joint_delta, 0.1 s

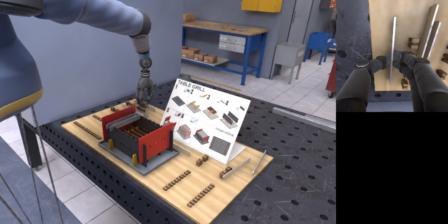R joints 76 5 -113 36 -66 13 -35, 966 -99 45, -6 2 -100, -94 34 6, 1, tips 0 -12 177, 15 11 179, -15 11 178. Torso joints 895. Base. Camera -388 -810 725, 83 34 -44, 38 -92 2

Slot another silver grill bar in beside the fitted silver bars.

R501503502506500497503499t500512494i500491496m500491496 B500500500
